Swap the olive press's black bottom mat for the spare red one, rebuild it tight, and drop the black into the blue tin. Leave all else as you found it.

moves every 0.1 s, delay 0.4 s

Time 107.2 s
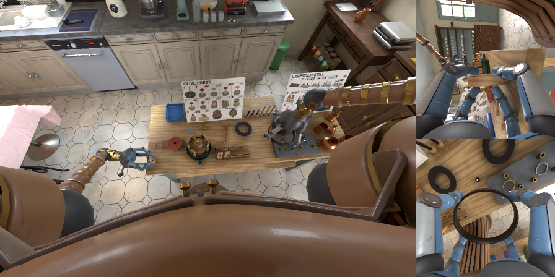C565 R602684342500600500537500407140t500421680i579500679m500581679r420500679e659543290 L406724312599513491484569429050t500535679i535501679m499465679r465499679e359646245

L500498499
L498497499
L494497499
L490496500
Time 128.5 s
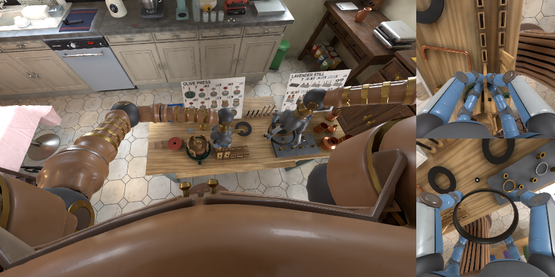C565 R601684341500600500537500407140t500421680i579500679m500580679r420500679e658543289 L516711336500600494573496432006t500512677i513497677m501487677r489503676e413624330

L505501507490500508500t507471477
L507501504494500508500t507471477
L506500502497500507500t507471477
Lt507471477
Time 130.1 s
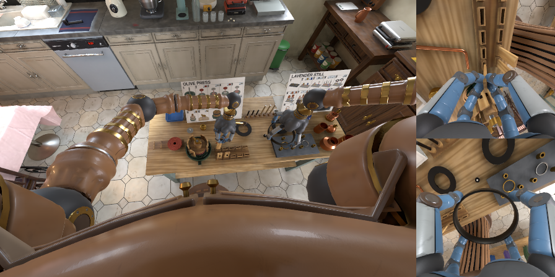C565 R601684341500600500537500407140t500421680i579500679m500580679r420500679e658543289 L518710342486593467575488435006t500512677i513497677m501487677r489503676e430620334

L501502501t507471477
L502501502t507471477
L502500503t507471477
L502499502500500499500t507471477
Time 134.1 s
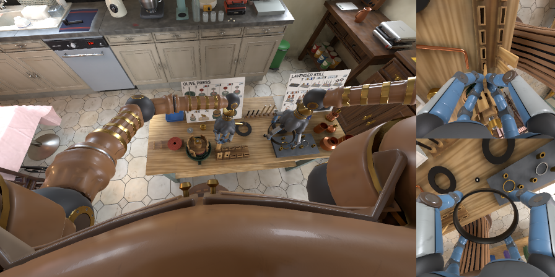C565 R601684341500600500537500407140t500421680i579500679m500580679r420500679e659543289 L517711341487594467575487435006t500512677i513497677m501487677r489503676e429621334

L502500503t507471478
L502500503501500499500t507471478
L496500499503500493500t507471478
L489499495506500487500t507471477
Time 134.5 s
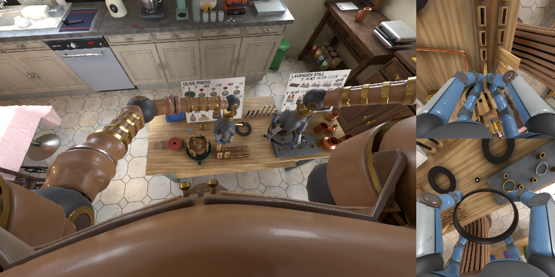C565 R601684341500600500537500407140t500421680i579500679m500580679r420500679e658543289 L518713341487594467575488435006t500512677i513497677m501487677r489503676e429622333

L488499490511501488500t507471477e458506491
L493499486515501493500t507471477e471501494
L497500484516500498500t507471477e485500496
L500501484516499500500t507471477e495501498
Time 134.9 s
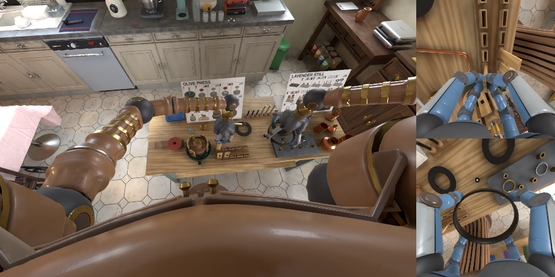C565 R601684341500600500537500407140t500421680i579500679m500580679r420500679e658543289 L517713341493595469574484435006t500512677i513497677m501487677r488503676e427622333

L501501489510499501500t507471477
L499500495t507471477
Lt507471478
L499499499500500499500t507471478
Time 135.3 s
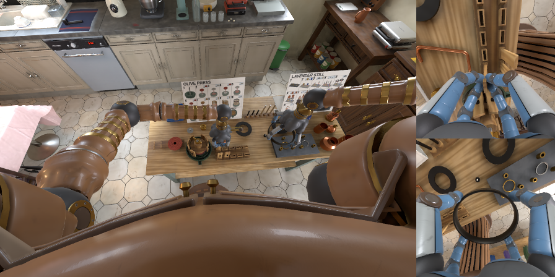C565 R602684341500600500537500407140t500421680i579500679m500580679r420500679e659543289 L516713337501600490572493431006t500512677i513497677m501487677r489503676e414624330

L499499498t507471477
Lt507471477
Lt507471477
Lt507471477
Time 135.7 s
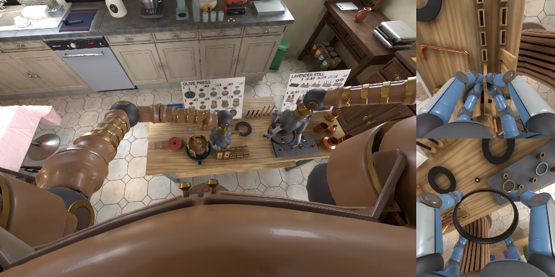C565 R601684341500600500537500407140t500421680i579500679m500580679r420500679e658543289 L515713335500600496573497432006t500512677i513497677m501487677r489503676e413624330

L499501498501500500500t507471477
L499503496502499500500t507471477
L499504495503499500500t507471477
L499504497t507471477
L499504498t503483489i476511484m492525483r521490486
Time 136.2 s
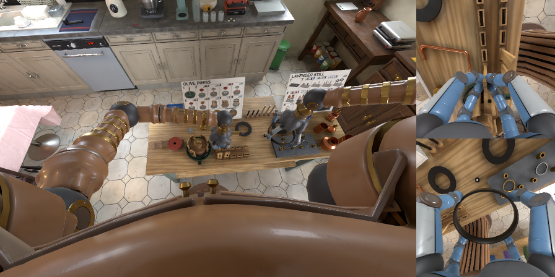C565 R601684341500600500537500407140t500421680i579500679m500580679r420500679e659543289 L515713335500600497573497432006t500512677i513497677m501487677r489503676e413624329

Lt500498499i498501499m499502499r502499499
Lt500501500i501500500m500499500r499500500
Lt500501500i501500500m499499500r499499500
Lt500501499i501501499m499499499r498499499
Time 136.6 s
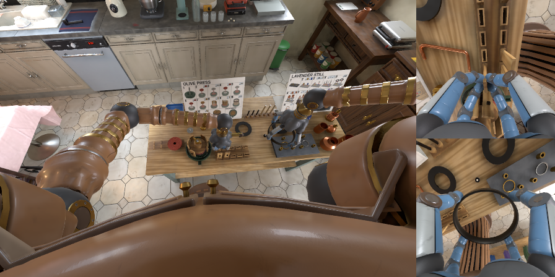C565 R601684341500600500537500407140t500421680i579500679m500580679r420500679e659543289 L515715334500600500573500432006t500512677i513497677m501487677r489503676e413625329

Lt500502499i502501499m499498500r498499500
Lt500508500i507502500m498492501r491498501
Lt500510501i509504501m498489502r489497502
Lm498488503r490497502
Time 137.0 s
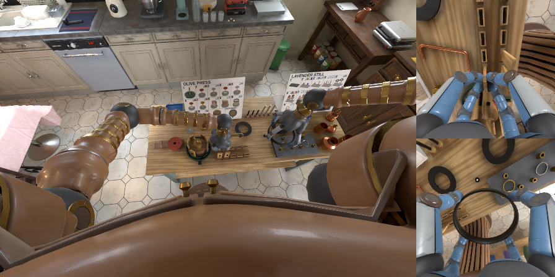C565 R601684341500600500537500407140t500421680i579500679m500580679r420500679e659543289 L515715334500600500573500432011t500515678i516496678m502485677r486504677e413625329

Lt500503501i504502501m498489503r496498501
Lt500500501m498490503
Li500500501m500499501
Lm501504500
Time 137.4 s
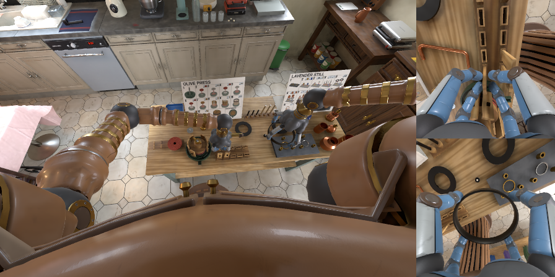C565 R601684341500600500537500407140t500421680i579500679m500580679r420500679e659543289 L515716334500600500573500432025t500524678i523499678m501479676r478501678e413626329

hold
hold
hold
L499492499
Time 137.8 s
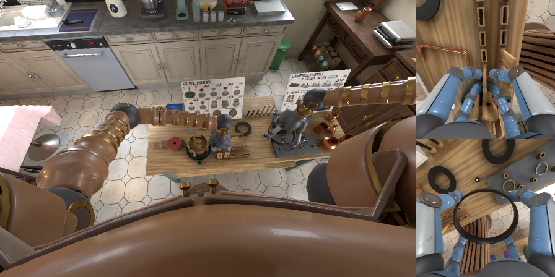C565 R601684341500600500537500407140t500421680i579500679m500580679r420500679e659543289 L515716334500600500573500432035t500525679i525500679m499471679r475500678e413626328

L499483499e500491506
L498471499500502500500e499485509
L496462500500504500500t500502500i502500500m500498500r498500501e496482510
L489461502500509500500e490478510
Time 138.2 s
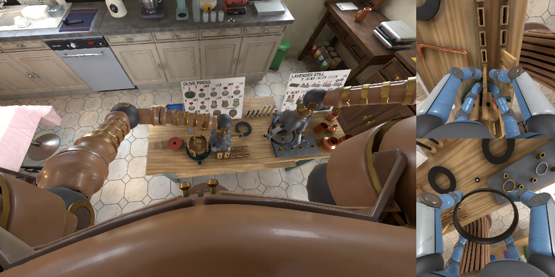C565 R601684341500600500537500407140t500421680i579500679m500580679r420500679e659543289 L515715334500600500573500432030t500525679i525500679m500475679r475500678e413626329

L481465504500513501500e484475509
L473471506500516501500r499500500e477475506
L469476508499517500500e472475503
Rt499517498i467505495r538504495 L466480509499518500500e469476500
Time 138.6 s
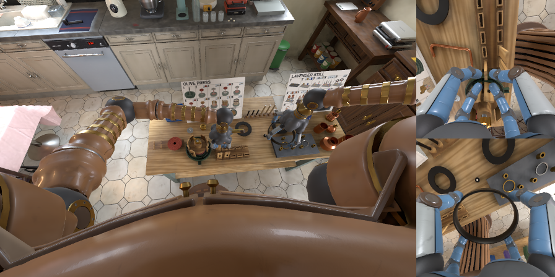C565 R601684341500600500537500407140t500421680i579500679m500580679r420500679e658543289 L514702334501600500570500429032t500526679i525500679m500474679r475500679e411620332

L464483509500518500500e469475498
L463486509500517501500
L462488509499517501500
L462492510499518500500
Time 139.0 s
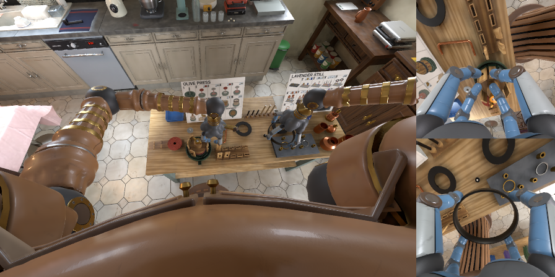C565 R601684341500600500537500407140t500421680i579500679m500580679r420500679e659543289 L502690338501600500550500414034t500527679i527500679m500473679r473500679e400609334

L462497510500517500500e471482489
L465507509500517501500e476486490
L469517507500516501500e481493490
L480529505500512500500e491503493
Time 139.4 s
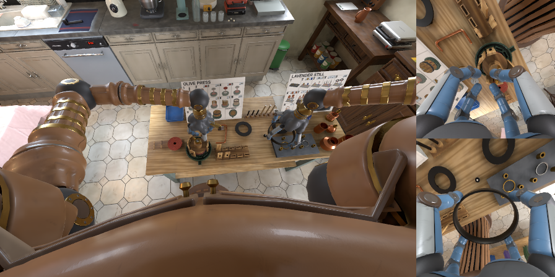C565 R601684341500600500537500407140t500421679i579500679m500580679r420500679e659543289 L486684342500600500525500403034t500527679i527500679m500473679r473500679e385599331

L490538502500508500500
L496540500
L498536499501501500500
L499526498
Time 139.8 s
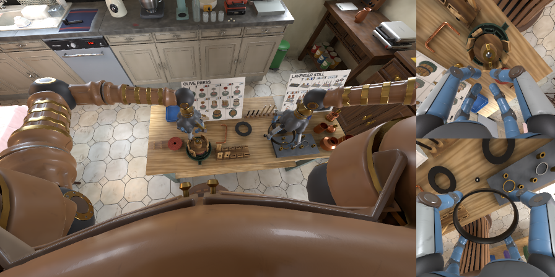C565 R602684341500600500537500407140t500421679i579500679m500580679r420500679e659543289 L472689346500600500500500400034t500527679i527500679m500473679r473500679e374593326

L499515498e505507500
L499507499
hold
hold
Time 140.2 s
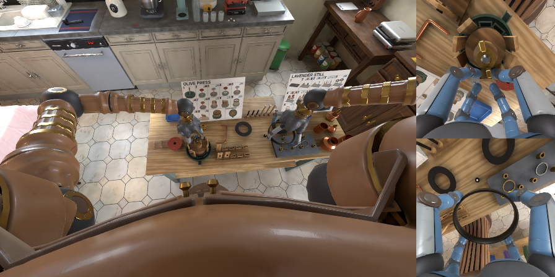C565 R602684341500600500537500407140t500421679i579500679m500580679r420500679e659543289 L471706347500600500494500400034t500527679i527500679m500473679r473500679e375601324

Lt500497500i497500500m500503500r503500500
Lt500494500i495500500m500505500r505500500
Li495500500m500505500r505500500
Lt500494500i494500500m500506500r506500500
Lt500494500i494500500m500506500r506500500
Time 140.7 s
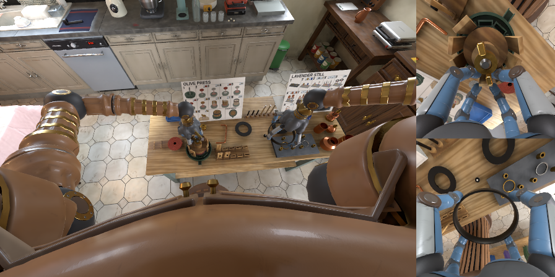C565 R602684341500600500537500407140t500421679i579500679m500580679r420500679e659543289 L471709347500600500494500400034t500527679i527500679m500473679r473500679e376603324

Lt500494500i494500500m500506500r506500500
Lt500494499i494500499m500506499r506500499
Lt500500499i496500499m500501499r501500499
Lt500489493i484500490m501517490r517501490
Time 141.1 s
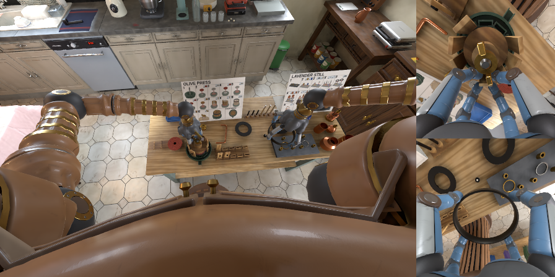C565 R602684341500600500537500407140t500421679i579500679m500580679r420500679e659543289 L471709347500600500494500400023t500521679i522500679m500478679r478500679e375603323

Lt500478486i470499479m501531478r531502478
Lt500471480i462498470m501540469r540502469
Li467495474m504536471r536505471
Li468495475m504536472r536506472
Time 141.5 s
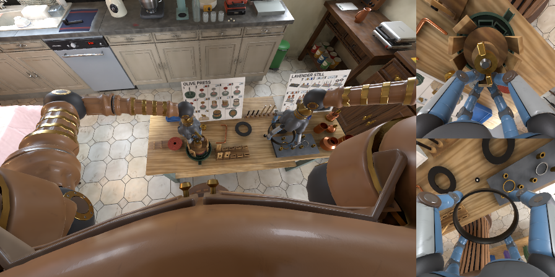C565 R602684341500600500537500407140t500421679i579500679m500580679r420500679e659543289 L471709347500600500494500400014t500516680i517500680m499482680r482499680e375603323

Lt500475482m505536472
Lr536507472
L499498499
L499494499i469494475r536508472
L499489499
L499479499t499474482i469493476m506536472r536509472
L499469499
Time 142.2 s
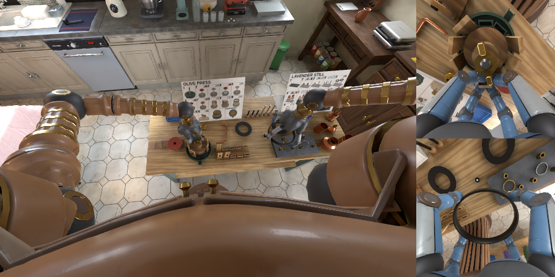C565 R602684341500600500537500407140t500421679i579500679m500580679r420500679e659543289 L471709347500600500495500400006t500513677i511503676m497486677r487497677e375603323

Rt499517499i467504496 L499459499t499474482i469492476r536510472e496477506
L500452498e498472508
L502449499498502501500e499470509
L505449499497505501500t499474482i469490476m506536472r536511472e505471511
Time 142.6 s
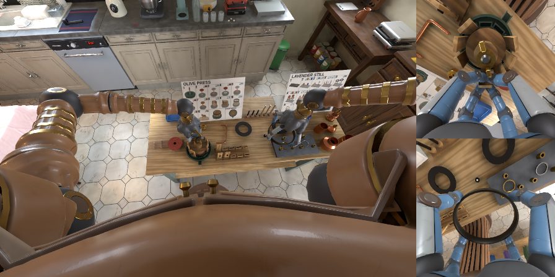C565 R602684341500600500537500407140t500421679i579500679m500580679r420500679e659543289 L471702347500600501495501400006t500513677i511503676m498487677r487496677e374601324

L514453498495507502500e514475516
L524459498494509502500t499474481m507536472r536512471e528478522
L536469498493511502500e540486526
L545480497493511502500t499474481i469489476r536513471e548493527
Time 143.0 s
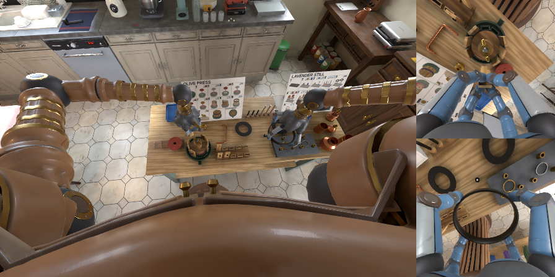C565 R602684341500600500537500407140t500421679i579500679m500580679r420500679e659543289 L472681347499600499492499400006t500512677i511503676m498487677r487497677e372589326

L549492496493510502500t499474481e554502525
L550501496493510501500t499474481i469488476r536514471e556508521
L549509495493511500500t498474481m508536472e557511517
L548515495493511500500t498474481i469487476r536515471e557513513
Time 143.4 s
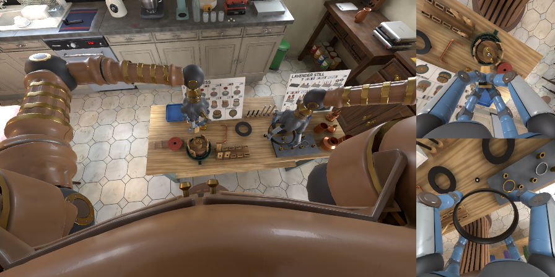C565 R602684341500600500537500407140t500421679i579500679m500580679r420500679e659543289 L484665346496600491478490403006t500512677i511503676m498487677r487497677e382580335

L545521496494510500500t498474481
L541527496494510499500t498474481r536516471
L536534497494510499500t498474481i469486476
L529539497494510499500t498474481m509536472e542526496
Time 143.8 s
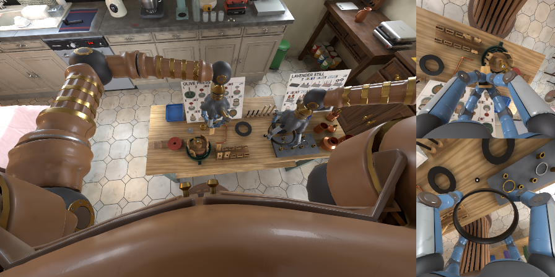C565 R601684341500600500537500407140t500421679i579500679m500580679r420500679e659543289 L506667344492598481463479410006t500512677i511502676m498486677r487497677e406581344

L519545498495508498500t498474481r536517471e533525494
L510549499497505498500t498474481i469485476e524526492
L502549499499503499500t498474481r536518470e516526491
L499546499t498474481e512523491
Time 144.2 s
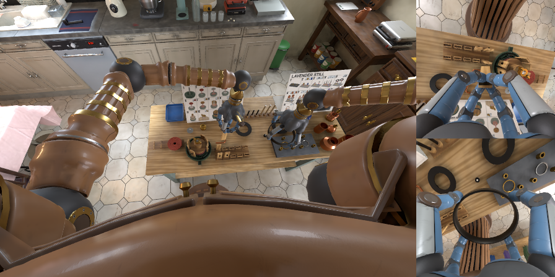C565 R601684341500600500537500407140t500421679i579500679m500580679r420500679e658543289 L524680343487595471449469419006t500512677i511502676m498486677r487497677e429591346

L498534499t498474481i470484476
L498520499t498473481m510536472r536519470
L498509499t498473481i470483476
Lt498473481r536520470
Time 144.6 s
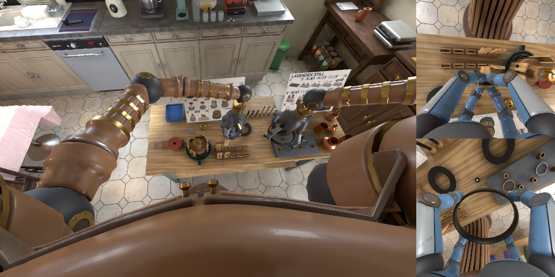C565 R601684341500600500537500407140t500421679i579500679m500580679r420500679e658543289 L528701342486593467443465426006t500513677i511502676m498487677r487497677e440602343

L499499499t498473481
Lt497473481i470482476
Lt497473480m511536471r536521469
L499502497t497473480
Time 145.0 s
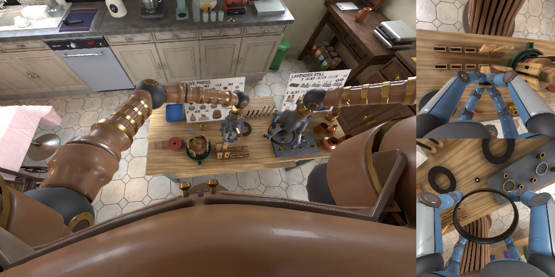C565 R601684341500600500537500407140t500421679i579500679m500580679r420500679e658543289 L528710343486594467443466425006t500512677i511502676m498486677r487497677e442607340

L499505496500500499500t497473480i470481476
L499505496t497473480
L499503498t497473480
L501502501t497473480i470480476m512536471
L502500503t497473480
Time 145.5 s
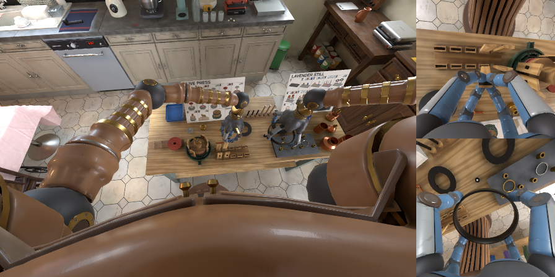C565 R601684341500600500537500407140t500421679i579500679m500580679r420500679e658543289 L528710342486594468443466425006t500513677i511502676m498487677r487497677e442608340

L502499503t497473480
L501500502501500499500t497473480
L495500499503500492500t497473480
L488500495507500486500t497473480i470479476
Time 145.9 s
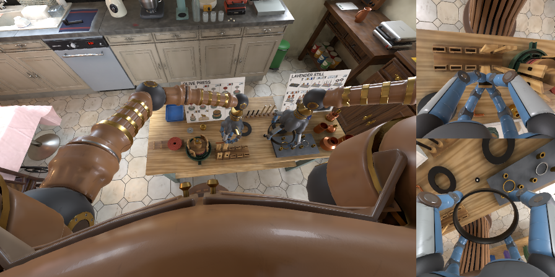C565 R601684341500600500537500407140t500421679i579500679m500580679r420500679e658543289 L528712342487594468443466425006t500512677i511502676m498486677r487497677e443609340

L488500490512500488500t497473480m513536471e459498501
L493499485515500494500t497473480e476493502
L498500483516500499500t497473480e492493502
L500501484515499501500t496473480e501495502
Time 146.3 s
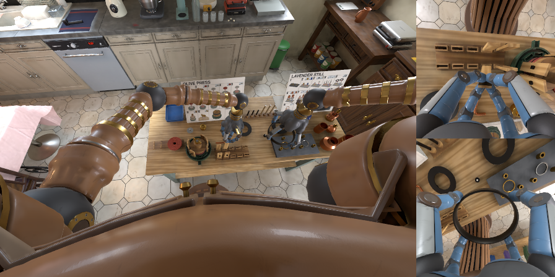C565 R601684341500600500537500407140t500421679i579500679m500580679r420500679e658543289 L528712343491595469441469425006t500512677i511502676m498486677r487497677e439610340

L500500490510499500500t496473480e503497502
L499499496t496473480m514537471
Lt496473480
Lt496473480
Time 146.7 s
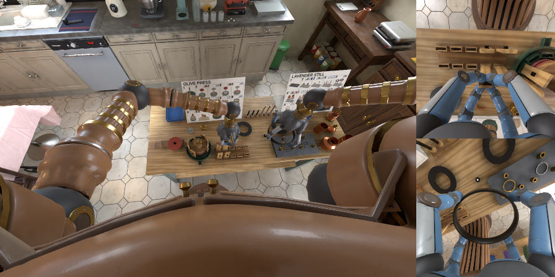C565 R602684341500600500537500407140t500421679i579500679m500580679r420500679e659543289 L526713338501599488439491421006t500512677i511502676m498486677r487497677e428608340

L499500498500500500500t496473480m514537470
L499502496502500500500t496473480
L499504495504500500500t496473479
L499504496t496473479m515537470
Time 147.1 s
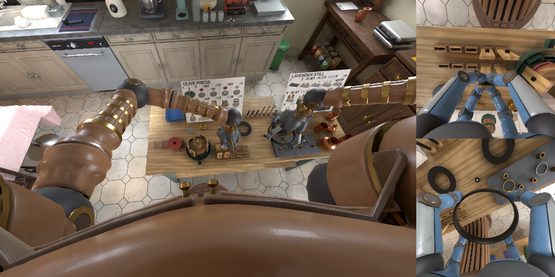C565 R601683341500600500537500407140t500421679i579500679m500580679r420500679e658543289 L526713337501600497440498420006t500512677i511502676m498486677r487497677e427607341

L499504498t497479486i474487482m508531478r531515477
Lt499493496i491496495m504511494r510504494
Lt500501500i501500500m500499500r499500500
Lt500501500
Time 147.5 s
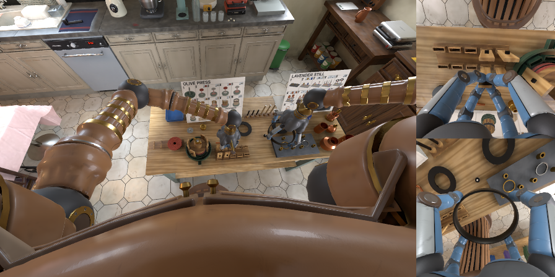C565 R601683341500600500537500407140t500421679i579500679m500580679r420500679e658543289 L526714336501600499440500420006t500512677i511502676m498486677r487497677e427607340

Lt500501500i502499500m501498500r499501500
Lt500501499i502499499m501499499r499501499
Lt500506499i507498500m501495499r495502499
Lt500509500i511497501m502491500r491503500
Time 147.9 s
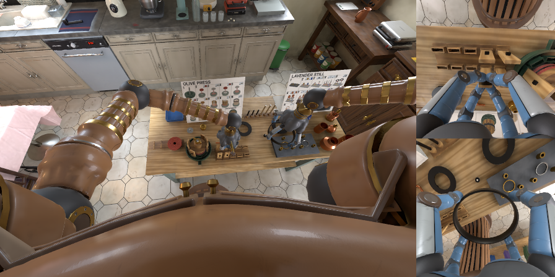C565 R601683341500600500537500407140t500421679i579500679m500580679r420500679e658543289 L526715335501600500440501420010t500514678i512503677m497485678r485496678e428608340

Lt500509501i511497502m502491501r491504501
Lt500504501i506499502m502496502r495502502
Lt500501501
hold
hold
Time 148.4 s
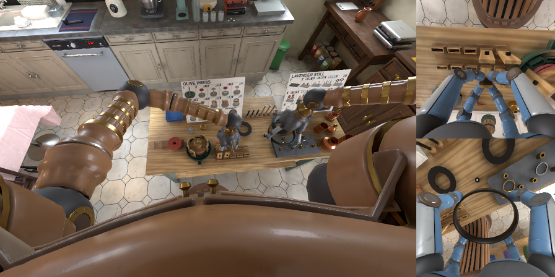C565 R601683341500600500537500407140t500421679i579500679m500580679r420500679e658543289 L526715335501600500440500420021t500520677i519501677m498480677r480498677e428608340

hold
hold
L499494499500499501500
L498486499500498501500t500503500i503500500m500497500r497500500
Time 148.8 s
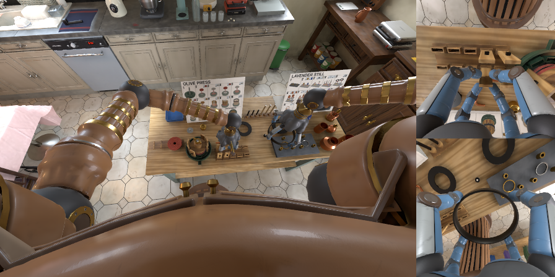C565 R601683341500600500537500407140t500421679i579500679m500580679r420500679e658543289 L526715335501600500440500420030t500525679i525500678m500475679r475500679e428608340

L497478499500495500500t500509500i509500500m500491500r491500500
L494473499500490500500t500514500i514500500m500486500r486500500e491489503
L489472498500486500500t500517500i517500500m500482500r483500500e487489503
L484474498500484500500m500487500e482492501
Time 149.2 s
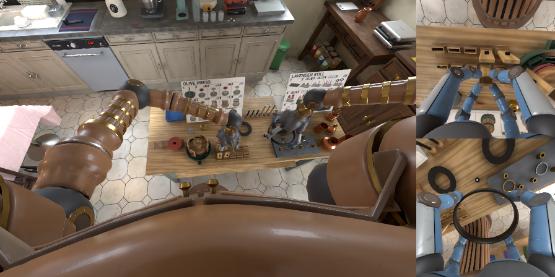C565 R601683341500600500537500407140t500421679i579500679m500580679r420500679e658543289 L526713335500600500440500420030t500525679i525500678m500475679r475500679e428608340

L480476499500484500500t500506500e478494499
L477479499500484500500e477494498
L474483498500483500500
L473484498499483501500
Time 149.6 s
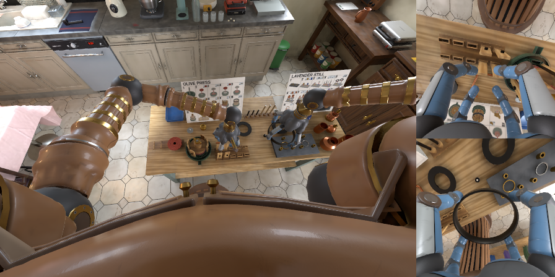C565 R601684341500600500537500407140t500421679i579500679m500580679r420500679e658543289 L522702335500600500455500411062t500541679i540500678m500460679r460500679e423603342

L472486499499484501500
L471488499500484500500
L470490498500483500500e472498491
L469491498500483501500
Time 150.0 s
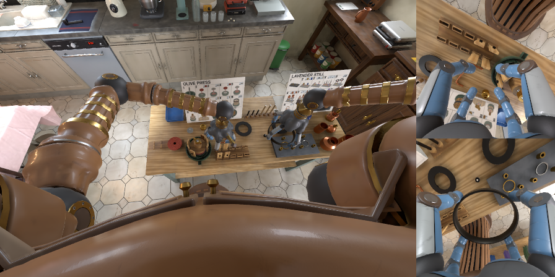C565 R601684341500600500537500407140t500421679i579500679m500580679r420500679e659543289 L512693335501600501479501402070t500545679i545500678m500455679r455500679e411601340

L469493499500483501500
L470495499500483500500
L469498498500484500500e473502485
L470501498499485501500e475501486
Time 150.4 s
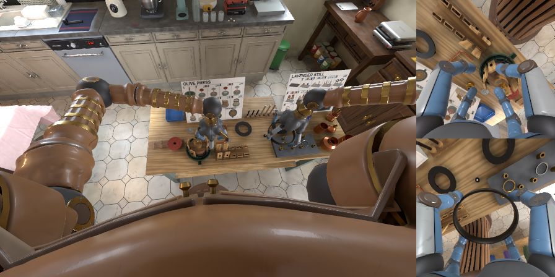C565 R601684341500600500537500407140t500421679i579500679m500580679r420500679e659543289 L500688335500600500505500400070t500545679i545500678m500455679r455500679e398601336

L478503499499488501500e481504488
L486504499500491500500e489505491
L493503499
L497501499500499501500
